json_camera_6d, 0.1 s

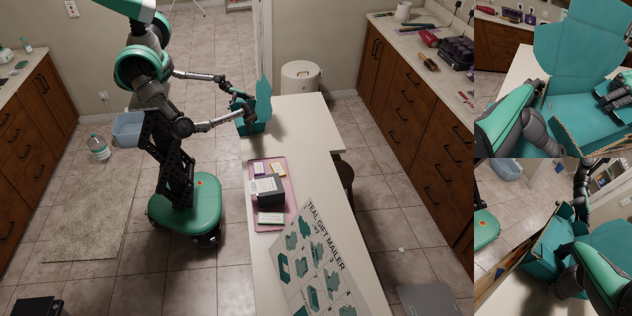R 72 -154 1764, 26 70 67, -17 -64 74, 45, tips 14 23 125, 24 82 125, 6 84 124, -10 42 53, -22 41 53. L 32 -290 1907, 18 98 -11, -98 17 -10, 96, tips 15 32 110, 20 -126 109, 4 -128 109, -13 -125 111, -28 -112 97. Base. Camera 2007, -8 -72 -68
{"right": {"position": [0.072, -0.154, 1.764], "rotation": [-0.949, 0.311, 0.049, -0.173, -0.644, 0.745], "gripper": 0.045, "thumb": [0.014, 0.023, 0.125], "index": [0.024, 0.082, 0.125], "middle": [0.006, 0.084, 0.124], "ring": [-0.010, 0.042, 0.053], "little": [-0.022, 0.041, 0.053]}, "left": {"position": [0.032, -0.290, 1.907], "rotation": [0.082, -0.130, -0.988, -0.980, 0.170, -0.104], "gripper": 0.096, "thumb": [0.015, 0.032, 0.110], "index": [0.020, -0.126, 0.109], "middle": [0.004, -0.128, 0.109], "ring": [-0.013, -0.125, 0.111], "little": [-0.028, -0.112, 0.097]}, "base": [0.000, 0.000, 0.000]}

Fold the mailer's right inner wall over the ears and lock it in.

{"right": {"position": [0.073, -0.141, 1.773], "rotation": [-0.958, 0.286, 0.029, -0.173, -0.653, 0.737], "gripper": 0.030, "thumb": [0.015, 0.035, 0.123], "index": [0.023, 0.081, 0.125], "middle": [0.006, 0.083, 0.124], "ring": [-0.010, 0.042, 0.059], "little": [-0.022, 0.041, 0.053]}, "left": {"position": [0.036, -0.284, 1.904], "rotation": [0.102, -0.131, -0.986, -0.977, 0.173, -0.124], "gripper": 0.096, "thumb": [0.015, 0.031, 0.110], "index": [0.021, -0.126, 0.108], "middle": [0.004, -0.128, 0.109], "ring": [-0.013, -0.124, 0.110], "little": [-0.031, -0.114, 0.094]}, "base": [0.000, 0.000, 0.000]}
